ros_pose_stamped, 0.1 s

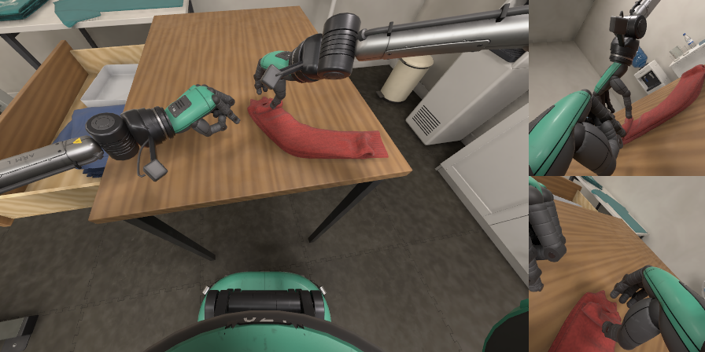R 588 -8 889, 21 15 -97, 80 55 26, 38, tips 15 21 124, 22 73 127, 3 74 126, -13 72 122, -28 71 110. L 500 69 891, 41 -58 -70, -42 57 -71, 0, tips 21 -44 81, 17 -48 125, 6 -44 74, -10 -40 66, -22 -39 60. Base. Head 0 46. Camera 176 0 1187, 51 0 -86, 0 -100 0
right_pose: {position: {x: 0.5878, y: -0.0076, z: 0.8890}, orientation: {x: 0.462, y: 0.877, z: 0.117, w: 0.060}}
right_gripper: {position: 0.0376}
right_thumb: {thumb_x: 0.0154, thumb_y: 0.0211, thumb_z: 0.1239}
right_index: {index_x: 0.0223, index_y: 0.0732, index_z: 0.1269}
right_middle: {middle_x: 0.0030, middle_y: 0.0741, middle_z: 0.1264}
right_ring: {ring_x: -0.0126, ring_y: 0.0724, ring_z: 0.1225}
right_little: {little_x: -0.0278, little_y: 0.0711, little_z: 0.1103}
left_pose: {position: {x: 0.5002, y: 0.0690, z: 0.8908}, orientation: {x: -0.284, y: 0.878, z: -0.369, w: 0.114}}
left_gripper: {position: 0.0000}
left_thumb: {thumb_x: 0.0211, thumb_y: -0.0442, thumb_z: 0.0808}
left_index: {index_x: 0.0175, index_y: -0.0481, index_z: 0.1247}
left_middle: {middle_x: 0.0061, middle_y: -0.0438, middle_z: 0.0744}
left_ring: {ring_x: -0.0100, ring_y: -0.0399, ring_z: 0.0664}
left_little: {little_x: -0.0221, little_y: -0.0387, little_z: 0.0595}
base: {forward: 0.0000, left: 0.0000, turn_left: 0.000}
head: {pan: 0.001, tilt: 0.801}

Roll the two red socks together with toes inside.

right_pose: {position: {x: 0.5878, y: -0.0055, z: 0.8891}, orientation: {x: 0.464, y: 0.880, z: 0.088, w: 0.044}}
right_gripper: {position: 0.0453}
right_thumb: {thumb_x: 0.0154, thumb_y: 0.0165, thumb_z: 0.1237}
right_index: {index_x: 0.0213, index_y: 0.0769, index_z: 0.1259}
right_middle: {middle_x: 0.0042, middle_y: 0.0763, middle_z: 0.1257}
right_ring: {ring_x: -0.0126, ring_y: 0.0760, ring_z: 0.1222}
right_little: {little_x: -0.0274, little_y: 0.0777, little_z: 0.1093}
left_thumb: {thumb_x: 0.0211, thumb_y: -0.0441, thumb_z: 0.0808}
left_index: {index_x: 0.0175, index_y: -0.0479, index_z: 0.1247}
left_middle: {middle_x: 0.0062, middle_y: -0.0431, middle_z: 0.0747}
left_ring: {ring_x: -0.0100, ring_y: -0.0402, ring_z: 0.0666}
left_little: {little_x: -0.0223, little_y: -0.0384, little_z: 0.0595}
base: {forward: 0.0000, left: 0.0002, turn_left: 0.000}
head: {pan: 0.001, tilt: 0.799}
